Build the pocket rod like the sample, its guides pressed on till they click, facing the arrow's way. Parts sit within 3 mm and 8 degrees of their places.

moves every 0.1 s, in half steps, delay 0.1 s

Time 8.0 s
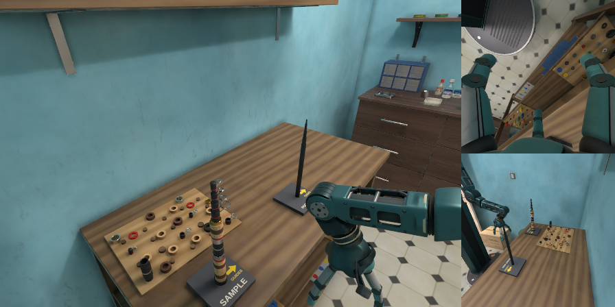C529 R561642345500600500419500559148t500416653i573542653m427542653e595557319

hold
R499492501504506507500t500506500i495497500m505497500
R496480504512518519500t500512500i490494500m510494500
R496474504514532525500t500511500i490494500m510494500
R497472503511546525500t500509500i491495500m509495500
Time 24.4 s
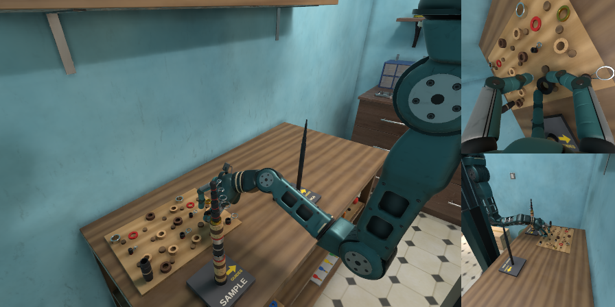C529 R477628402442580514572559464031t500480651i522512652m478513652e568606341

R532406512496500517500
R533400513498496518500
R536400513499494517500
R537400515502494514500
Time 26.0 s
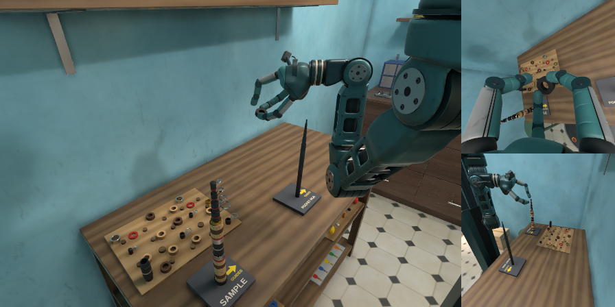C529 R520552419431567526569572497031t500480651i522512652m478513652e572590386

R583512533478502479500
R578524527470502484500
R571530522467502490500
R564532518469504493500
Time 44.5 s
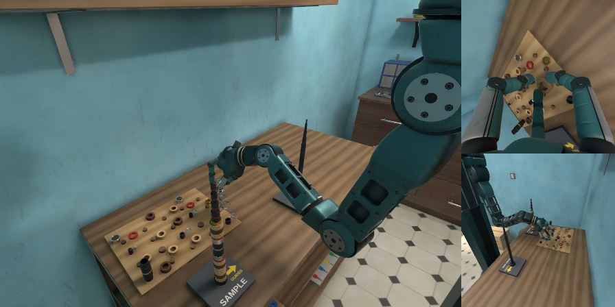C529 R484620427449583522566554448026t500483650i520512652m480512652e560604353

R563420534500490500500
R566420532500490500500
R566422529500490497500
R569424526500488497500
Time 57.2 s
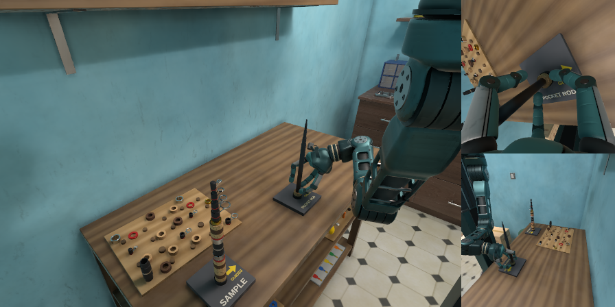C529 R560632439446584500579551466045t500470653i527516652m473516652e584598371

R544452516504502499500i499500500
R549452515512506495500
R550454511522512491500
R548454500528516489500
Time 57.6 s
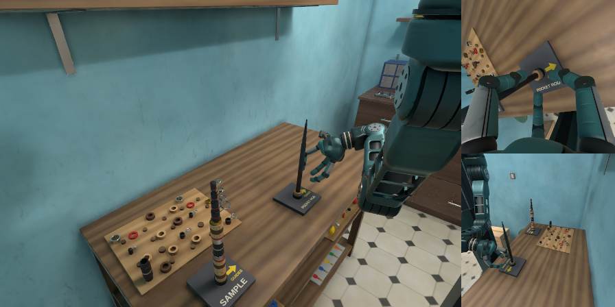C529 R569623443448585508579551467044t500470653i526515653m473515652e587596373

R546456485529518487500
R540460470529520487500
R529466455528520489500
R513472440523520490500
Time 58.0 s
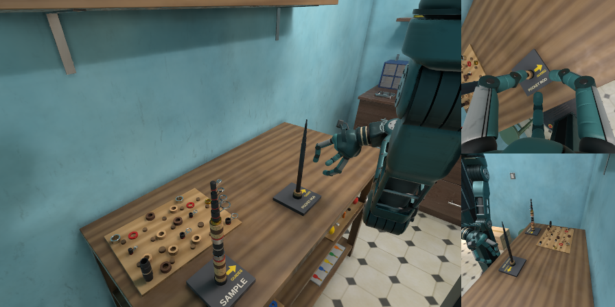C529 R579614439459585533579551467044t500469653i526515652m473515652e587600364

R498478429520520493500
R479486422516518497500
R459494421510514499500
R439500429506504503500
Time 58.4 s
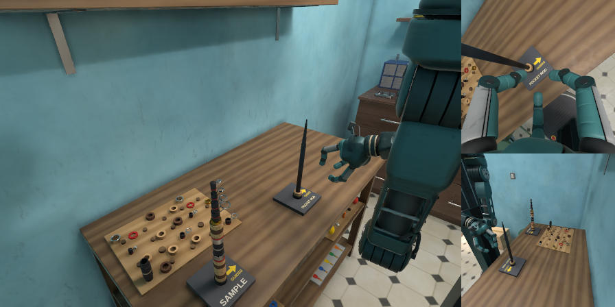C529 R577609424469581550577552463044t500469653i526515652m473515652e578605345

R421506436503496506500
R411512449498488507500
R404514460497480508500
R401514471497472508500
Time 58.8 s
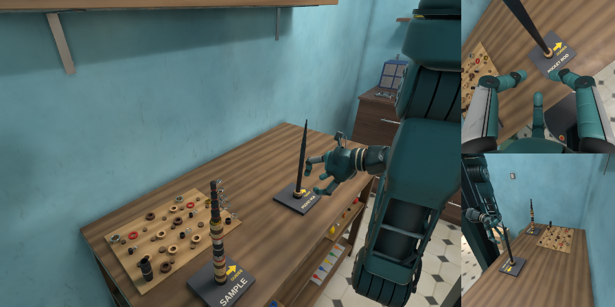C529 R559611411464579549576556467044t500469653i526515652m473515652e566605326

R398514479497466508500
R394516487498464507500
R395516495498462507500
R395516500498462507500
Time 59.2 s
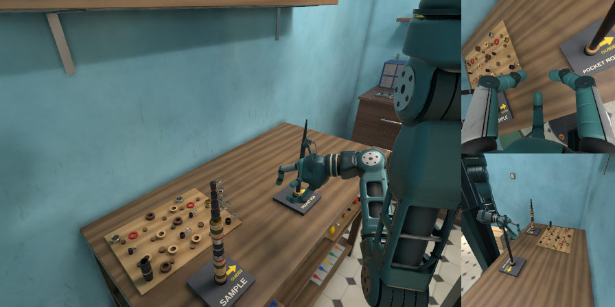C529 R534614406448578535580559488044t500469653i526515652m473515652e570605323

R394516504497466506500
R392518508498468504500
R393518513497470506500
R394518514496474504500
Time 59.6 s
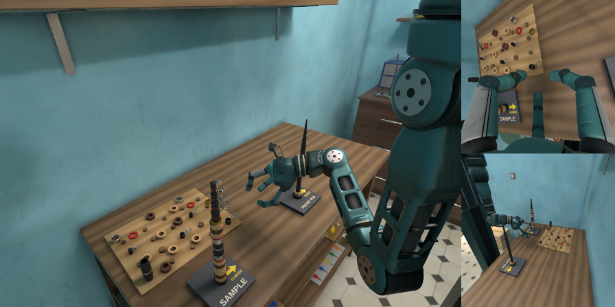C529 R513618406440577522579561504044t500469653i526515652m473515652e573606331

R394520517494478503500
R393522518493480501500
R393522518491482502500
R394522517489486499500
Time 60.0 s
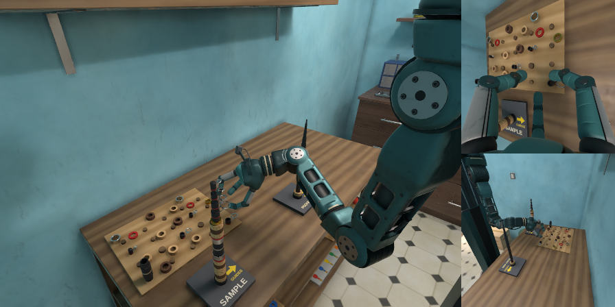C529 R490623409436577507577562514044t500469653i526515652m473515652e568605347

R394524517489488497500
R397526514486488494500
R405528511483488491500
R416526506484488488500
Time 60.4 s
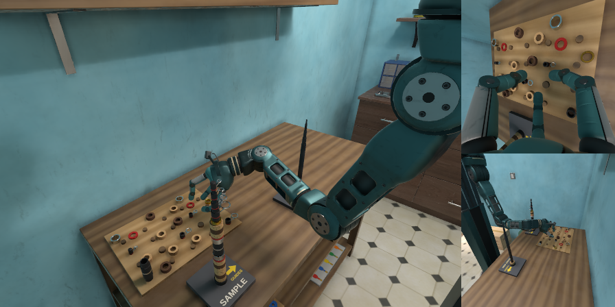C529 R468628411439579493578561515044t500469653i526515652m473515652e555600361

R429524502484490488500
R448520499484492488500
R463516495488494489500
R482508495493496495500
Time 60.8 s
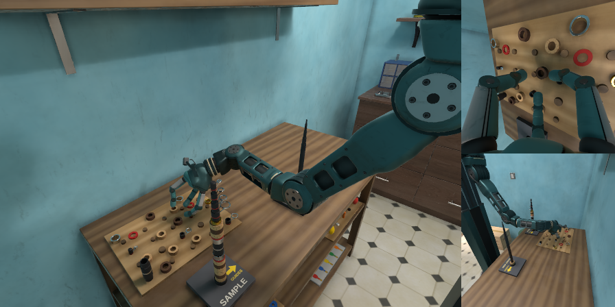C529 R454634411448583479582555514044t500469653i526515652m473515652e542591373

R496502498499500499500
hold
R500500500500500500500
hold
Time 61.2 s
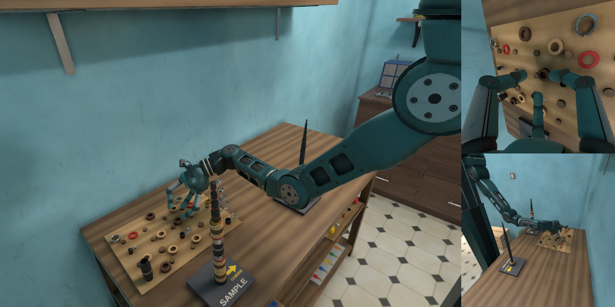C529 R453634410449583477583554513044t500469653i526515652m473515652e539589375

hold
hold
hold
R493510498
R485522495
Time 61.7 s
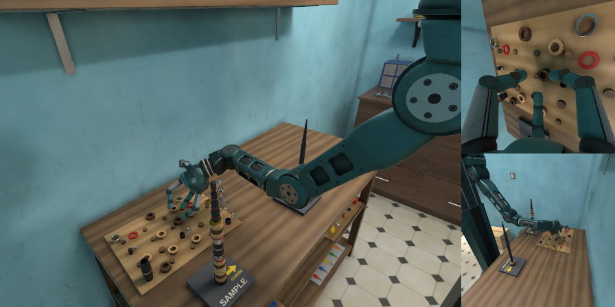C529 R453635410449583477583554513044t500469653i526515652m473515652e538589376

R479528492
R481530490
R485526492
R488516495
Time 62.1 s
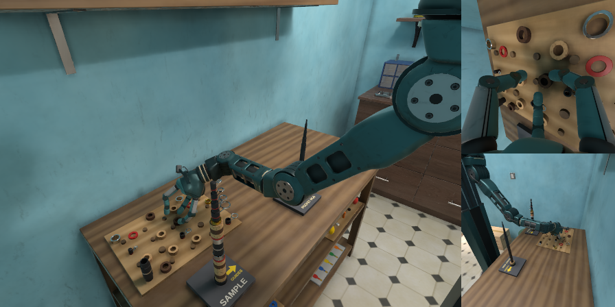C529 R449640409449583477583554513044t500469653i526515652m473515652e536587376

R494508497
hold
hold
R500504500t500506500i496497500m504497500
